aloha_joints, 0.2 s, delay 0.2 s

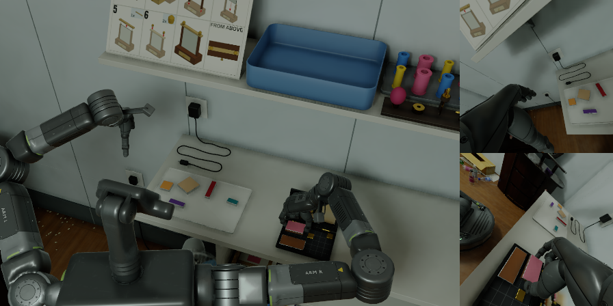R joints 46 97 -39 103 124 -69 -66, 386 -438 48, -1 -7 -100, 39 92 -7, 34, tips 15 12 125, 15 79 125, 6 45 63, -10 43 56, -22 42 51. L joints 128 23 -74 93 82 -103 68, 502 49 323, 0 0 -100, -100 0 0, 96, tips 15 12 123, 21 -106 124, 4 -106 125, -13 -107 122, -28 -104 102. Torso joints 172. Camera -554 -212 1255, 73 -2 -69, -3 -100 -1
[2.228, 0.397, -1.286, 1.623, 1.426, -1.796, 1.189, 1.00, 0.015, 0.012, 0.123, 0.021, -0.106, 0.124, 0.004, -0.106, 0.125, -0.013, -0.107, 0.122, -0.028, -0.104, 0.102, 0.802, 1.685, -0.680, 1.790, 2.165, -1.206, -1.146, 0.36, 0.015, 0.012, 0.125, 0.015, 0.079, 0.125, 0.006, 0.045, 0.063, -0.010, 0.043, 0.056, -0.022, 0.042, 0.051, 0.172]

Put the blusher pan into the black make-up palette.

[2.228, 0.397, -1.286, 1.624, 1.426, -1.796, 1.189, 1.00, 0.015, 0.012, 0.123, 0.021, -0.106, 0.124, 0.004, -0.106, 0.125, -0.013, -0.107, 0.122, -0.028, -0.104, 0.102, 0.824, 1.695, -0.745, 1.770, 2.181, -1.199, -1.208, 0.20, 0.016, 0.022, 0.124, 0.016, 0.071, 0.124, 0.006, 0.044, 0.063, -0.010, 0.043, 0.056, -0.021, 0.042, 0.051, 0.173]
